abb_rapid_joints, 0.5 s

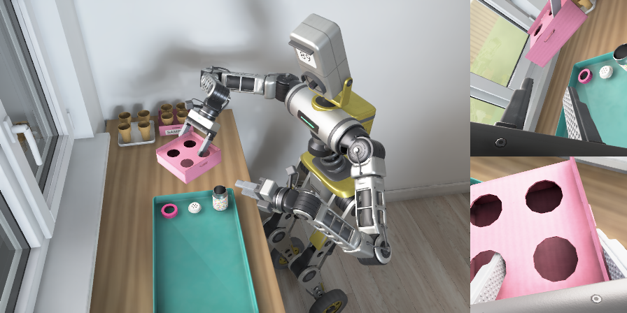R joints 89 44 -67 116 -116 85 53, 506 -122 260, 65 18 -74, 28 -96 0, 93. L joints 33 47 -5 118 -80 64 -91, 454 156 291, 43 -87 -24, -45 2 -89, 36. Torso joints 406. Base. Camera 881 898 1147, -36 -67 -65, -88 48 0
T_ROB_R: MoveAbsJ [88.8,43.8,-67.3,116.5,-116.0,85.2,53.2], vmax, fine, tool0;
T_ROB_R: g_MoveTo 93.5;
T_ROB_L: MoveAbsJ [32.6,47.1,-5.3,117.5,-79.5,64.1,-91.3], vmax, fine, tool0;
T_ROB_L: g_MoveTo 36.3;
Set_torso [406.1];
Set_base [0.0,0.0,0.0];

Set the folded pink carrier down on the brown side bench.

T_ROB_R: MoveAbsJ [79.3,62.0,-65.1,111.5,-111.6,69.4,33.0], vmax, fine, tool0;
T_ROB_R: g_MoveTo 88.5;
T_ROB_L: MoveAbsJ [32.2,52.3,-9.0,115.3,-93.5,61.1,-45.1], vmax, fine, tool0;
T_ROB_L: g_MoveTo 50.1;
Set_base [-0.3,0.0,0.0];
